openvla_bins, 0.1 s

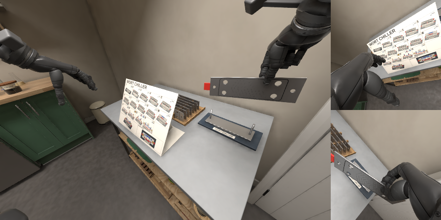R 293 -88 318, 10 82 57, 45 -55 70, 0, tips 15 41 124, 23 54 125, 6 53 125, -10 43 56, -22 41 51. L -315 -59 403, 11 82 57, -45 55 -70, 96, tips 15 12 123, 21 -106 124, 4 -106 125, -13 -107 122, -28 -104 102. Base. Head 28 23. Camera 472, -11 -82 -57

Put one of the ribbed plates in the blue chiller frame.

128 128 128 128 128 128 0 128 128 128 128 128 128 128 128 128 128 128 128 128 128 128 128 128 128 128 128 128 255 128 128 128 128 128 128 128 128 128 128 128 128 128 128 128 126 121 128 128 128
